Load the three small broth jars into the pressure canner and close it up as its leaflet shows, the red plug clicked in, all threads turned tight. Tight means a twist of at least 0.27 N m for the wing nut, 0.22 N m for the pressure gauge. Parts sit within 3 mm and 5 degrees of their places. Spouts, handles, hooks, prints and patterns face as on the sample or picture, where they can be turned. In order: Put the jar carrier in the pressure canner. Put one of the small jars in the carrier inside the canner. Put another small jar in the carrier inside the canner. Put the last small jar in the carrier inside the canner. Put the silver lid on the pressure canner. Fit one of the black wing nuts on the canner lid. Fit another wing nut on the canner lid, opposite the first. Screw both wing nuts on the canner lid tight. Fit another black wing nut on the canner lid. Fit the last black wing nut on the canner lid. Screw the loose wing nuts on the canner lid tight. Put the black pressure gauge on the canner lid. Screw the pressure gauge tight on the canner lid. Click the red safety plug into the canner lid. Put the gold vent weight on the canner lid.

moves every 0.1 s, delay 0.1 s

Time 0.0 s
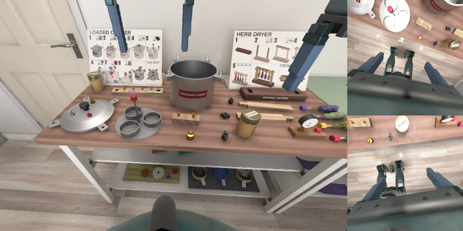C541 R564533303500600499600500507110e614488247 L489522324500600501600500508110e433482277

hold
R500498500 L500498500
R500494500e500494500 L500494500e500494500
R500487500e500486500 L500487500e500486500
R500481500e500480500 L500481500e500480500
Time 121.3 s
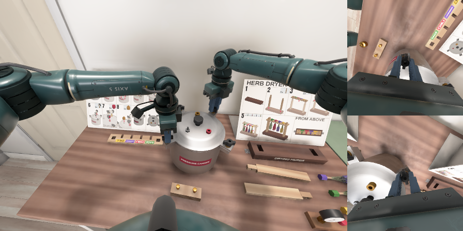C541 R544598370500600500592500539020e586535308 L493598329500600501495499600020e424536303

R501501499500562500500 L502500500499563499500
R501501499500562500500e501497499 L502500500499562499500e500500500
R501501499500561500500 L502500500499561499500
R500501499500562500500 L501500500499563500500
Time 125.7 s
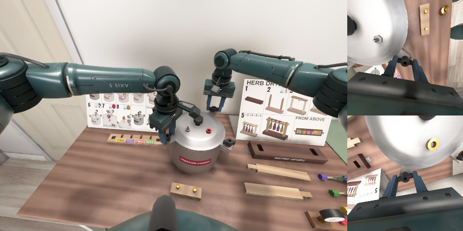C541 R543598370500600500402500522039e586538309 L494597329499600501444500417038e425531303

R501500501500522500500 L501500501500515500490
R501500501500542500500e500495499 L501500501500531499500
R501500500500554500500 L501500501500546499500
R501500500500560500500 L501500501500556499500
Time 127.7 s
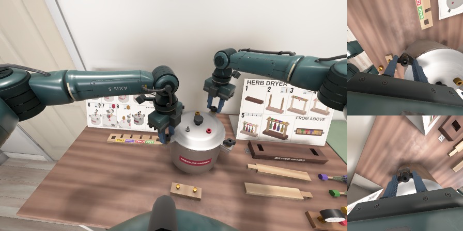C541 R544598370500600500563499422039e586533308 L493597329500600501559499581038e424537303

R500500499500559501500
R500500499500553500500
R500500499501534500500e501497499
hold
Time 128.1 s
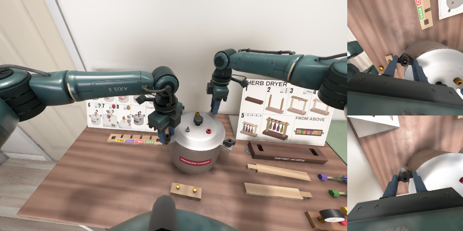C541 R544599370500600499485499401039e585532308 L493598330500600501559499581038e424537303

hold
hold
R500500499500486500510
R500500499500470500500
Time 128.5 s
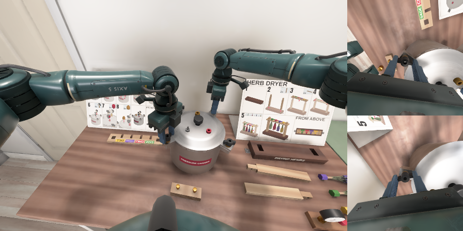C541 R544598370500600499474499403039e585531308 L493597330500600501559499581038e424537303

R500500499501455500500e502499499
R501500500501445500500
R501499501500440500500
R501500501500439500500
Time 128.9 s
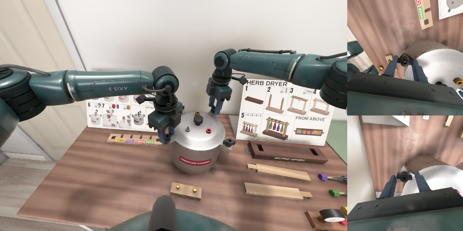C541 R544598370500600500532500405049e586532308 L493597330500600501559499581038e424537303

R500499501500440500500e500501500
R501500500500439500500
R500500500500440500500
R501501500500439500500e501504500
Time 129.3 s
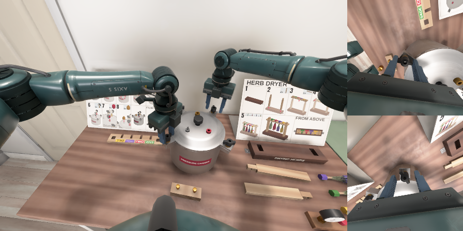C541 R544598370500600500593500464049e586534308 L493598330500600501559499581038e424537303

R500500500500439500500
R500499500500439500500e500501500
R500500500500438500500
R500500500500441500500
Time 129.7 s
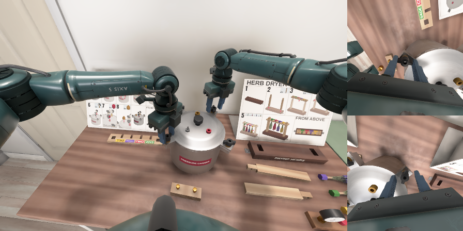C541 R544598370500600500587500549049e586535308 L493598330500600501559499581038e424537303

R500501500500450500500e499502501
R500500500500462500500
R500500500500478500500
hold
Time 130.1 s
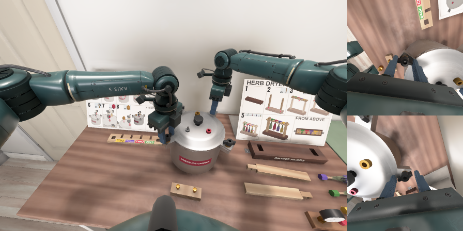C541 R544598370499600499533501594049e586536308 L493598330500600501559499581038e424537303

hold
R500499500501500500500
hold
R501500500500500500500
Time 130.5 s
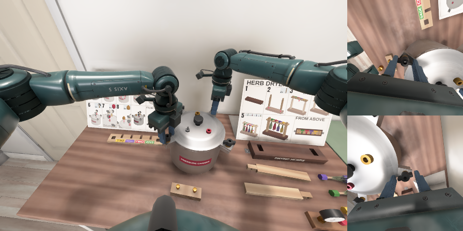C541 R544598370500600500526500597049e586536308 L493598330500600501559499581038e424537303

hold
hold
R500500500500500500460
R500500500500500500460
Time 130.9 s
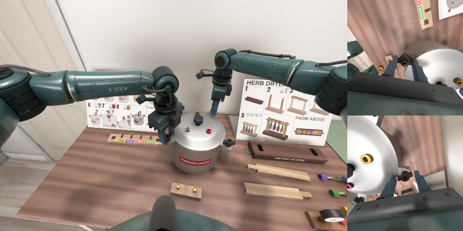C541 R544598370500600500526500597049e586536308 L493598330500600501559499581038e424537303

R500500500500500500460
R500500500500500500490
R500500500500503500490
R500500500500519500490
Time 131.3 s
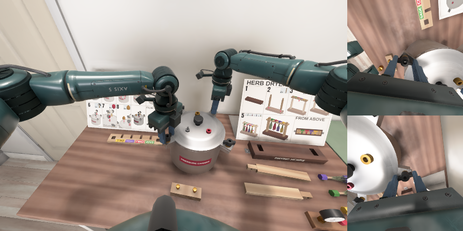C541 R544598370500600500526500597038e586536308 L493598330500600501559499581038e424537303

R500500499500537500500e499497501 L502500499499504500500
R500500499500551500500 L502500499499522500500
R500500499500557500500 L501500499499541500500
R500500500500555500500e499497500 L501500499499550500500
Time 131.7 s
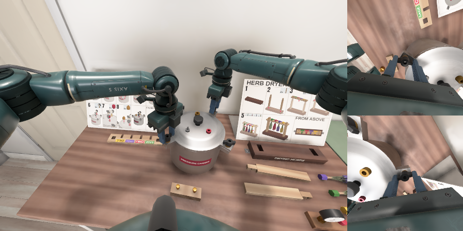C541 R544599370500600500566500575038e586536308 L493598330500600501568499573038e424537303

R500500500500550500500 L501500499499551500500
R500500501500544500500 L501500499500546500500
R501500501500537500500 L500500499500538500500
R501500501500527500500e499496500 L500500499500528500500
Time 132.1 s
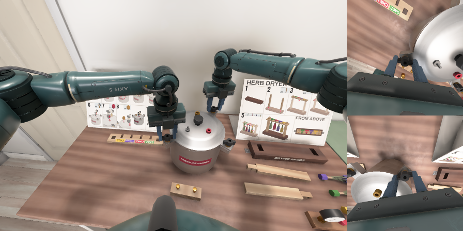C541 R544598369500600500599500512039e586535308 L493597330500600501599500513038e424538303

R501500501500519500500 L500500499500519500500
R501500501500511500500 L500500499500511500500
hold
hold
